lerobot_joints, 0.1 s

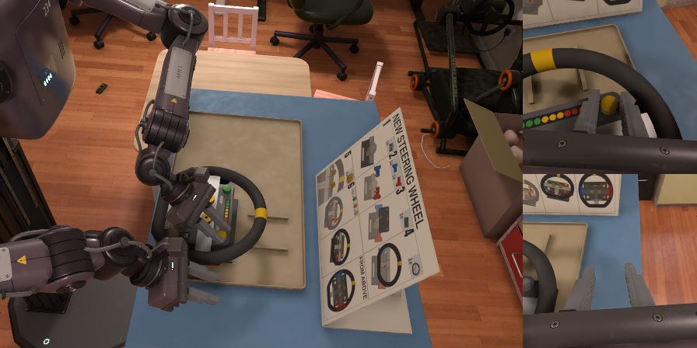R joints 94 99 -122 130 -16 -26 -92, 475 -331 154, 75 11 -65, 14 -99 0, 34. L joints 69 1 -99 91 -46 -63 -46, 477 -168 90, 69 -25 -68, -34 -94 0, 23. Torso joints 803. Base. Camera 520 -713 919, 3 66 -75, 100 4 8
{"right_j1.pos": 93.9, "right_j2.pos": 99.4, "right_j3.pos": -121.5, "right_j4.pos": 130.1, "right_j5.pos": -15.6, "right_j6.pos": -26.3, "right_j7.pos": -91.6, "right_grip.pos": 31, "left_j1.pos": 68.7, "left_j2.pos": 1.2, "left_j3.pos": -99.2, "left_j4.pos": 90.9, "left_j5.pos": -46.0, "left_j6.pos": -62.7, "left_j7.pos": -45.6, "left_grip.pos": 21, "t1.pos": 802.9, "forward.pos": 0.0, "left.pos": 0.0, "turn_left.pos": 0.0}

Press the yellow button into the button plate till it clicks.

{"right_j1.pos": 93.9, "right_j2.pos": 99.2, "right_j3.pos": -121.6, "right_j4.pos": 129.9, "right_j5.pos": -15.4, "right_j6.pos": -26.2, "right_j7.pos": -91.6, "right_grip.pos": 31, "left_j1.pos": 68.4, "left_j2.pos": 1.1, "left_j3.pos": -98.5, "left_j4.pos": 90.6, "left_j5.pos": -47.0, "left_j6.pos": -62.7, "left_j7.pos": -45.6, "left_grip.pos": 28, "t1.pos": 803.1, "forward.pos": 0.0, "left.pos": 0.1, "turn_left.pos": 0.0}
